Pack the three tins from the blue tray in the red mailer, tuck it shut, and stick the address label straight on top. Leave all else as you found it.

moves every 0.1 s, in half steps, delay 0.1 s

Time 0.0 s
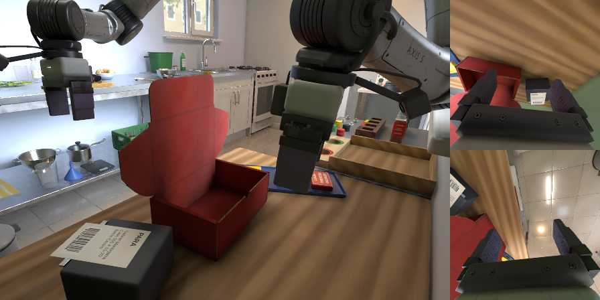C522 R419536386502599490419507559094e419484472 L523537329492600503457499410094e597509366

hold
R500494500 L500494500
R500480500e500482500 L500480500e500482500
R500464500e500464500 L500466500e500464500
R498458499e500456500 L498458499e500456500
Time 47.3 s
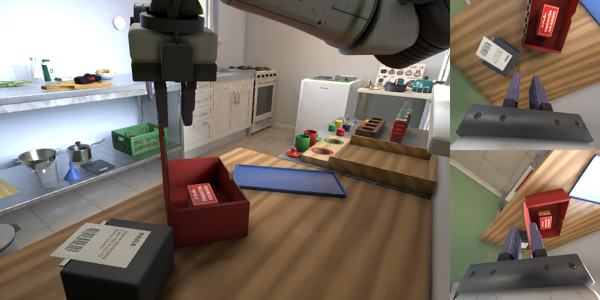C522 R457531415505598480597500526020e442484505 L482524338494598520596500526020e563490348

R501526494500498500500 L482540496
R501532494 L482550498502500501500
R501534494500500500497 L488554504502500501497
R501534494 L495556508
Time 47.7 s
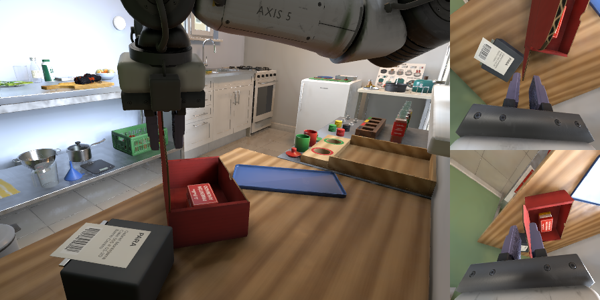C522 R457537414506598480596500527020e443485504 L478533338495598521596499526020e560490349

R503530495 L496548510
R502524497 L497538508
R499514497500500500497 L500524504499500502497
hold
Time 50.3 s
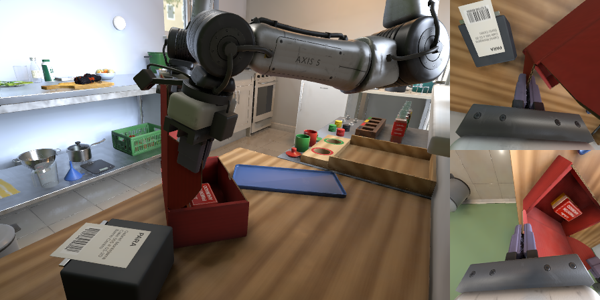C522 R468544412484597480586504449003e476498503 L486544346477597509549503587003e573502370

R516502489497542501500 L507502519503458502500
R516502486497542501500 L506502518503458502500
R514504485496542502500 L505504519502458504500
R517506487493540507500 L509506520503460511500
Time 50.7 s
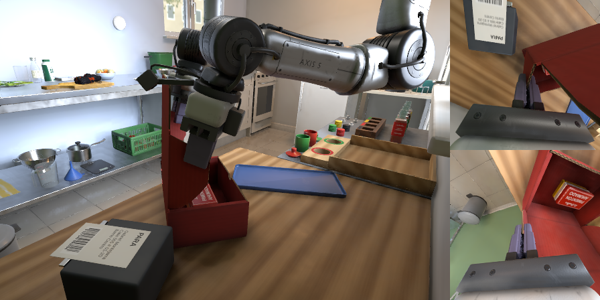C522 R471544410477596484565503424003e490501498 L488544349473596502518503598003e576504380

R521510489490540513500 L512510522501460517500
R523512489489538514500 L512512522502462520500
R522514490488536516500 L513512520502464523500e526502572
R523516493486526522500 L516516517500474526500
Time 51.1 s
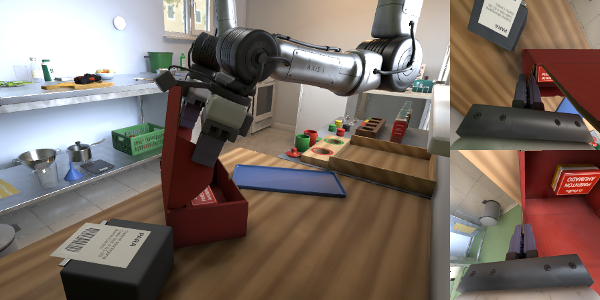C522 R475546407464592487539502408003e504501494 L490546354463592493487502599003e580506393

R524522499488516528500 L519522514497484531500
R527528502488508535500e522492509 L523528512494492536500
R526532504488504538500 L524532510491498541500
R522534507489500540500 L521534508489500540500
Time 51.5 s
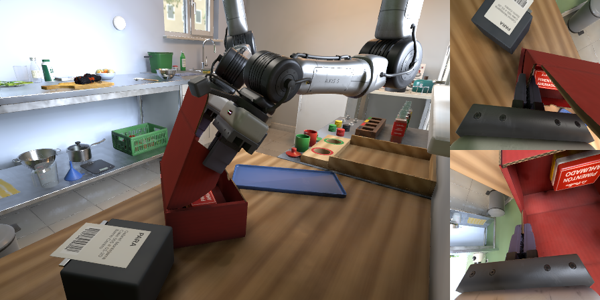C522 R480550407443581485525500403003e513499494 L494550356443581485472499596003e590505405

R520534505488498538500 L519534507490500539500
R514528504491498530500 L516528505492502532500
R509520501493500522500 L511520502493502522500
R504510498 L504510500498500511500
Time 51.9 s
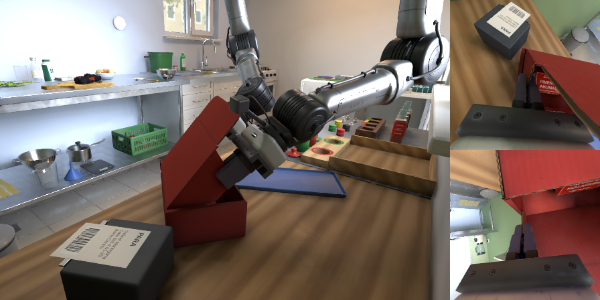C522 R484557408423560479525499403003e515499493 L498557358423560479472498596003e603504402

R501502498498500503500
hold
hold
R500500500500498500521
hold
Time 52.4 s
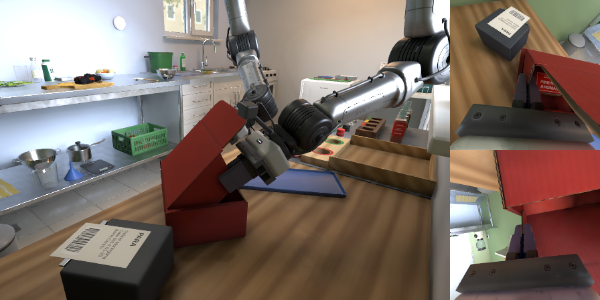C522 R485558408420556478525499403003e515499492 L498558358420556478472498596003e605503400

hold
hold
hold
hold
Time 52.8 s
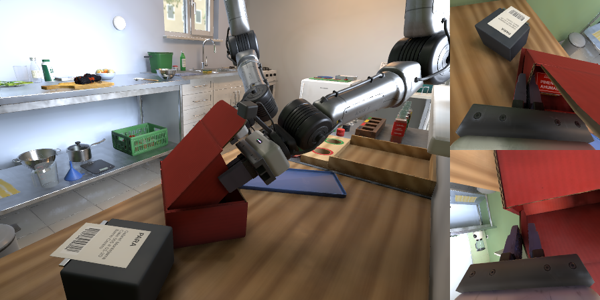C522 R485558408420556478526499403020e514499493 L498558358420556478472498596003e605503400

R503498502
R527480510
R547458520500502500500
R524438545
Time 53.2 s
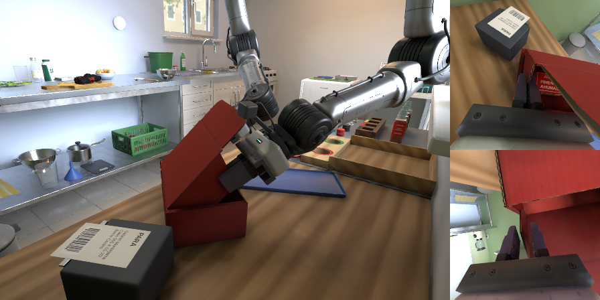C522 R487557409420556478526499403024e516499494 L498558358420556478472498596003e605503400

R482426567503500499500
R458426575510494492500e475468590
R454434563519488484540
R451450538531480472540
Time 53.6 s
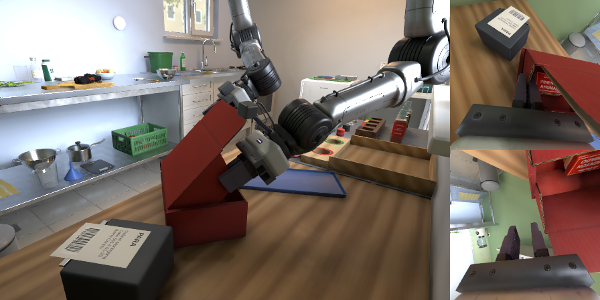C522 R487542421422559479527501404024e517492509 L499558358420556478472498596003e605503400

R450466512538474465540e453506511
R451480484539470460540e438528478
R453490469537466459540e431540452
R458498458534464457540e426542437
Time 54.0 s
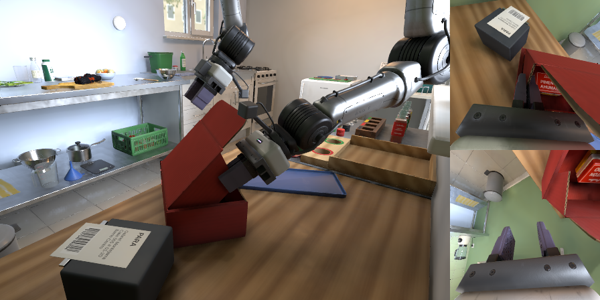C522 R476534424443581485546516412048e507493513 L499558358420556478472498596003e605503400

R461504452529462457537e422540425
R466508448526460455500
R469512448524460454500
R473514445520460453500
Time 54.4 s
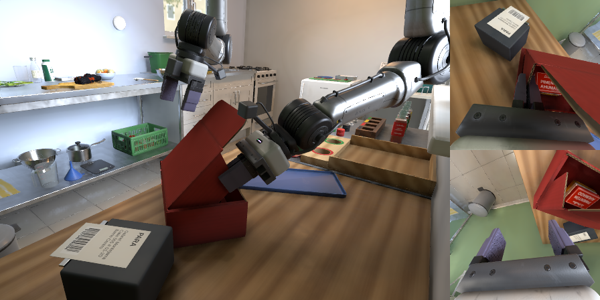C522 R468535415476597493573514433084e490501498 L499558358420556478473498596003e605503400

R477516446513458452500
R484522446510458450500
R487526445507460450500
R495528443504462448500e441494424
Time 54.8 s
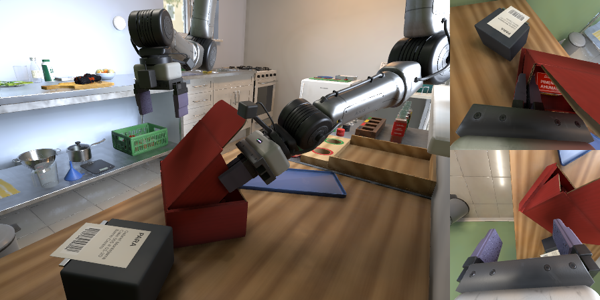C522 R463538403512599503591490460094e476504480 L499558358420556478473498596003e605503400

R502532444499462448500e423484431
R505534447497462448500e414476435
R507536450495464447500e432476427
R510538450491468447500e466478415
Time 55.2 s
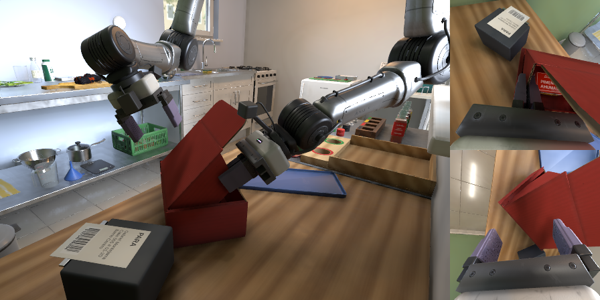C522 R462545391547587513588455487094e461501464 L499558358420556478473498596003e605503400

R512540451486470447500e489478404
R513540452486476454500e498476400
R513540456490482463500
R523538474493490477500
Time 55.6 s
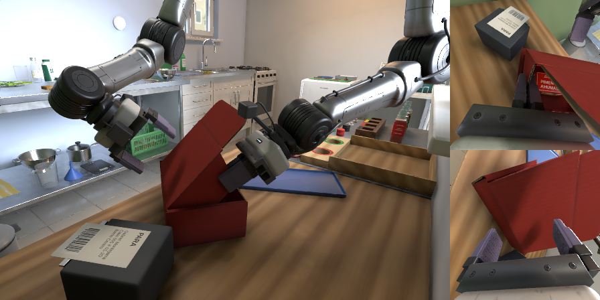C522 R465553380573565520565424510094e456496443 L498558358420556478473498596003e605503400

R534534498495496492500
R537530513
R530524512501500503500
R517514503
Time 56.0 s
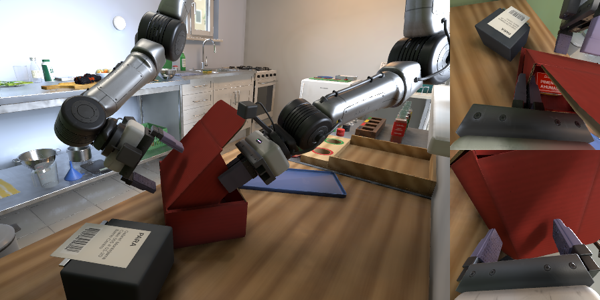C522 R471561377579558522556418516094e459494435 L498558358420556478472498596003e605503400

R506506501
R501502503
hold
hold
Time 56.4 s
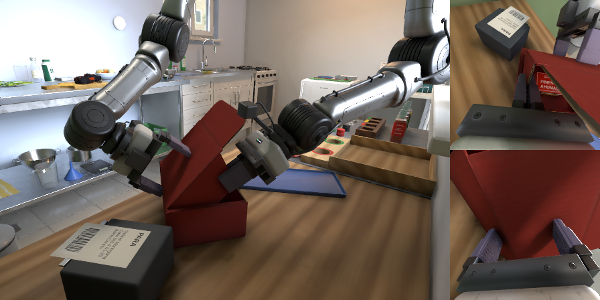C522 R473562378578558522556419516094e460495435 L498558358420556478472498596003e605503400

hold
L500500500500500500521
hold
hold
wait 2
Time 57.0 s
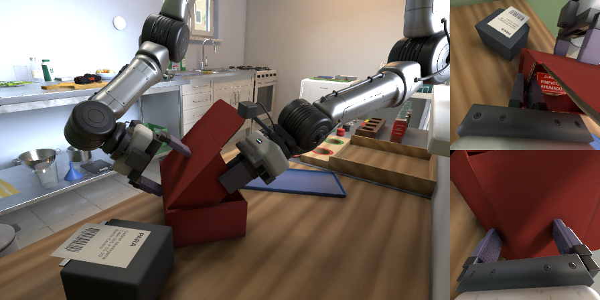C522 R473562378578558522556419516094e460495435 L498558358420556478472499596014e605503400

L500500500
L506496501
L526482507
L545466514
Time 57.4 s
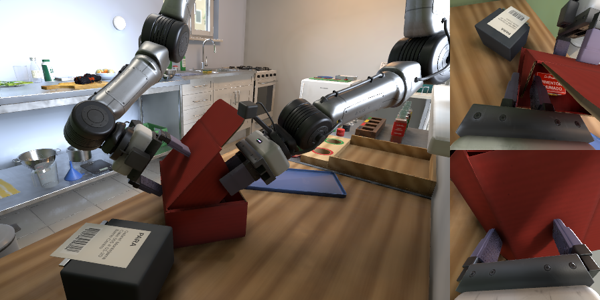C522 R473562378578558522556419516094e460495435 L499558358420556478472498596024e605503401

L557450519
L555440522
R502502501499500502500 L553434524501500498500
L546430528501502494516
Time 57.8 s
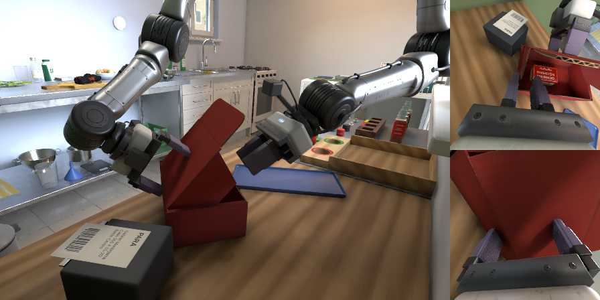C522 R473562378578558522556419516094e460495435 L510548362421557478472498596024e617499406

L533430537505502480500
L514438546508500468500
L485450554509500463500
L461460558510502461500
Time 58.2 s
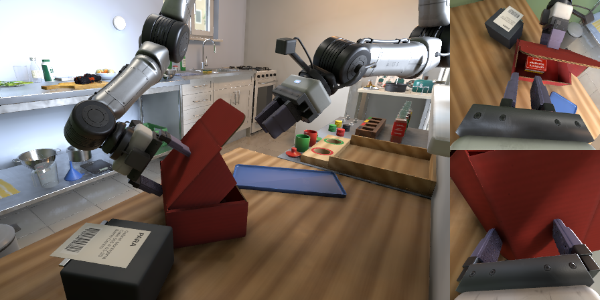C522 R473562378578559522556419516094e460495435 L517533370429568481473499596030e621495418

R500500500 L447466559511502460500e387520552
L446472556510500461500e385516544
L455476545506500471500e409510528
L471484531505500480500e438504516
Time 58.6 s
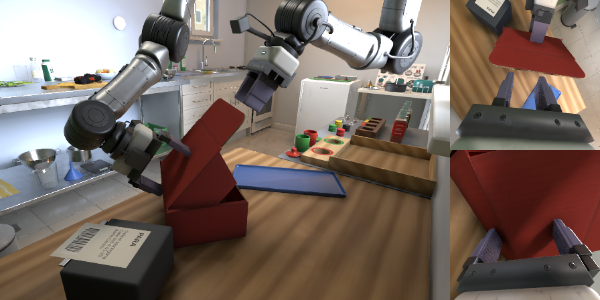C522 R473562378578559522557419516094e460495435 L508526382451586487474499596040e600498429

L486492515e468500506
L495498504e490500501
L502502501500502500500
hold
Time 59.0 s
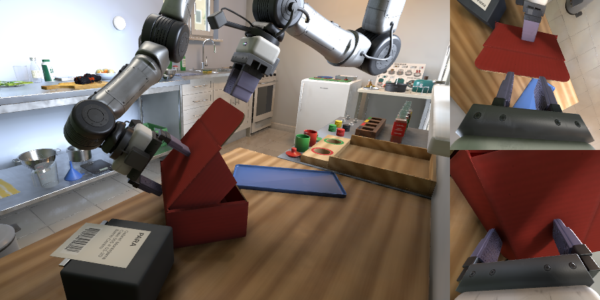C522 R473562378578559522557419516094e460495435 L504523386459591489473499596040e592499431

L500500500
L497504498501500498500
L490514496501498494500
L491526499
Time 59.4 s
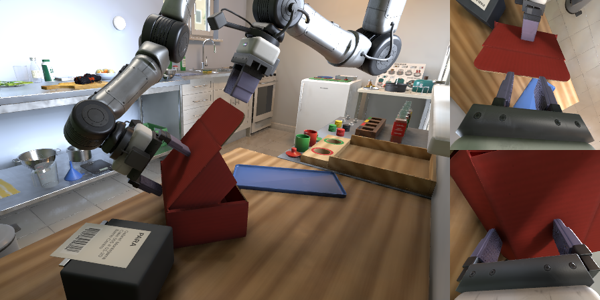C522 R473562378578559522557419516094e460495435 L504524386460591490474499597040e592499430

L505530503497498508500
L520532505496500518500
L525530506495500520500
L518528504495500520500
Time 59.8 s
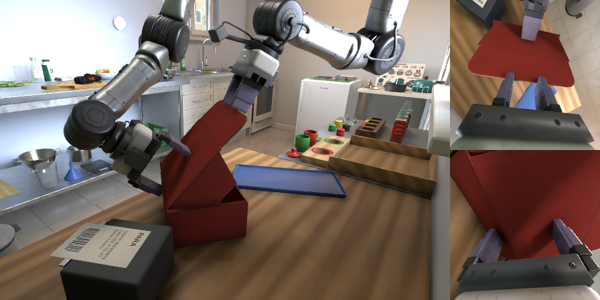C522 R473562378578559522557419516094e460495436 L504530387456589488473499596040e596498431

L512528503495500520500
L511530502493500522500
L508532503493500522500
L503532502493500522500
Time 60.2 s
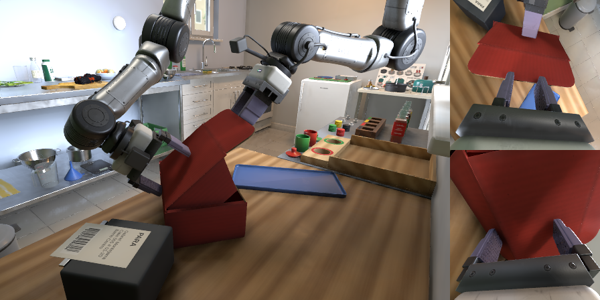C522 R473562378578559521557419516094e460495436 L508535387443581484473500596040e608496431

L500534500495500520500
R506502501500500500500 L496536500495500520500
R508502503500500500500 L492536497495500520500
R510502504499500502500 L491536499495500520500
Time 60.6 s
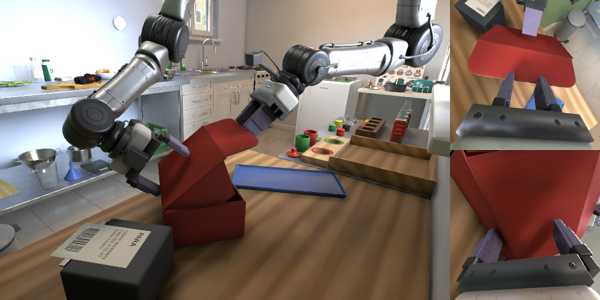C522 R472562378577561521558420516094e460495436 L510541388432570481473500596039e615494429

R510502504500500504500 L491538499493500522500
R510502504500500504500 L489542498495500520500
R510504504499500506500 L489546498495500516500
R510504504496500510500 L488546497
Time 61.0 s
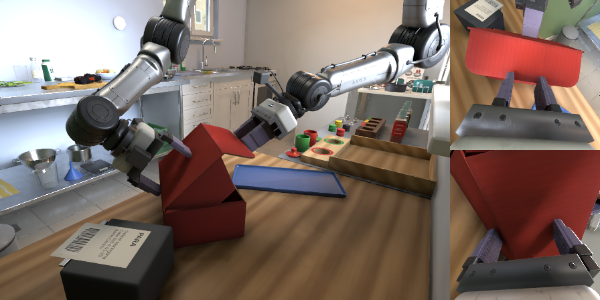C522 R473563378574564520562423517094e461496438 L508550388422558478473500596040e617495424

R508504503496500510500 L483544497502500497500
R508504503497500508500 L477538495505500484500
R506506501497500508500 L475530494508500472500
R506506501499500506500 L475520494508500468500
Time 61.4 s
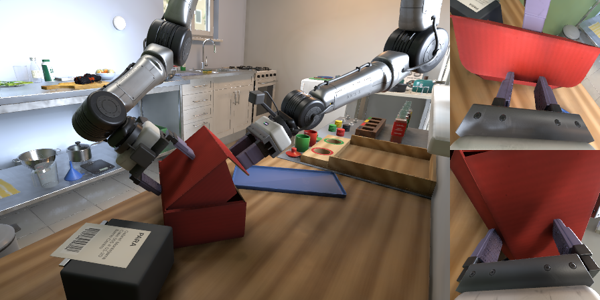C522 R474563378569570519567428519093e461498442 L506559387423560478473500596040e612498422

R506504501500500504500 L478510493509500470500
R506504501500500504500 L480504495507500478500
L489502495503500488500
hold
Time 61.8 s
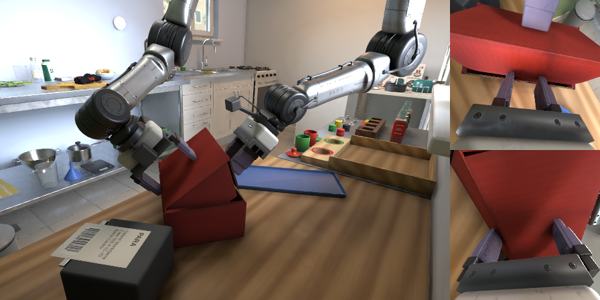C522 R474563378567572519569431519094e462498443 L502562386437575483473499596040e602500424

hold
hold
R506506501497500508500 L503500502
R508508503495500516500 L508500503
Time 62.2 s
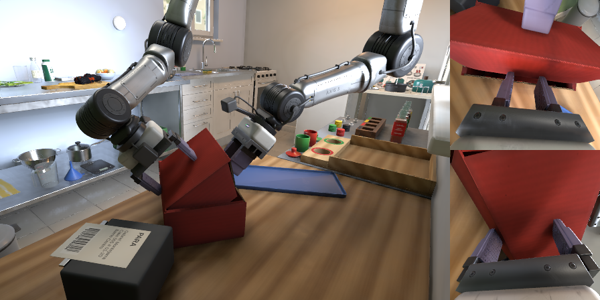C522 R474564378566573518570431520094e462498443 L501562386438577483473500596040e601500424

R510508504493500522500 L512500503
R512510503494500525500 L512496503
R511512502492502528500 L514482504
R511518505491502530500 L517468503500500500540
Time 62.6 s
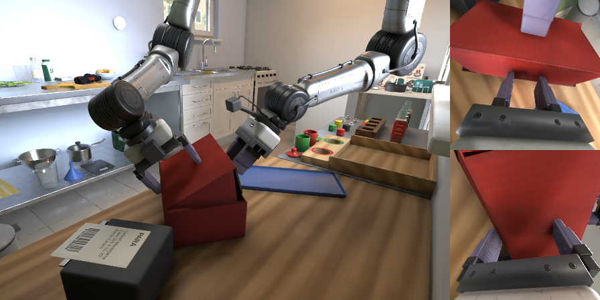C522 R475564378554583515580444523094e463500447 L504562387438577483473500596040e603499424

R516522505492500532500 L520460505500500500540
R510518504491500534500 L517456506500500500540
R506516501491500534500 L518456504500500500540
R506514501492500532500 L520458505500500500540e520486517
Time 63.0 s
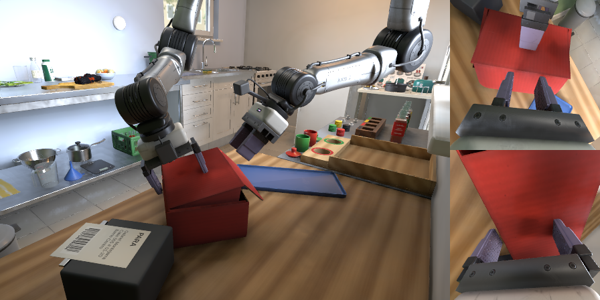C522 R477568379533594509590466525094e465502453 L508553388438577483473500596045e608497427

R506514501492500528500 L517466503500500500540e516488517
R503512502493500522500 L511476505500500500536
L506488501
hold
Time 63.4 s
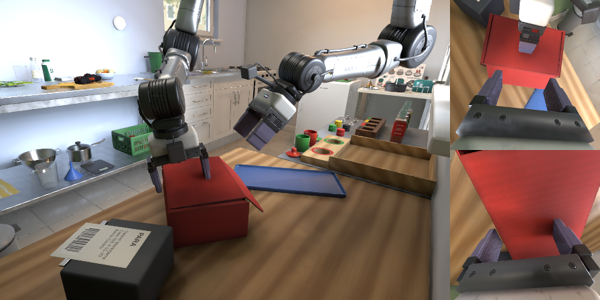C522 R477569379517599504595483527094e467502456 L511546389438577483473500596081e612495430

hold
hold
L502500501
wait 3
R502504504501500494500 L504480500501500503460
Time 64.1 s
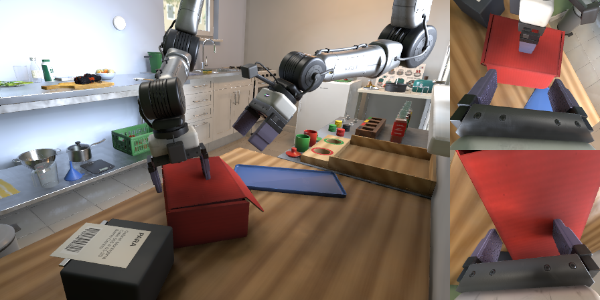C522 R477569379517598505595482527094e467502456 L511546388438577483473500596094e612495430

R501500503504500482500 L509460501499500506460
R497494501507500474500 L512450503497502508460
R494488499509500470500 L512448503496502510460
R492486497510500469500 L509456501497500508461
